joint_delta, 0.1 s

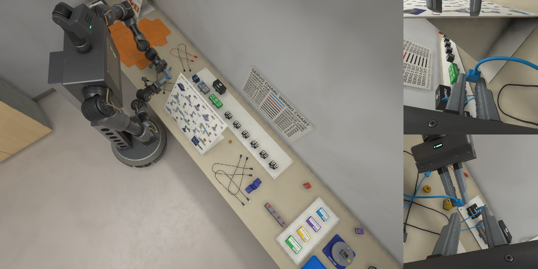R joints 27 11 -106 106 51 -40 -48, 355 129 986, 64 68 -36, 54 -5 84, 32. L joints 24 56 -89 103 19 8 -33, 403 196 929, 53 -77 -35, -42 12 -90, 15. Torso joints 929. Base. Camera 405 -735 2284, 11 31 -94, 98 -17 6

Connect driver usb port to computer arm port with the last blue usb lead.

R464479490443554499451500 L471469509496524466541485 T501 B500500500
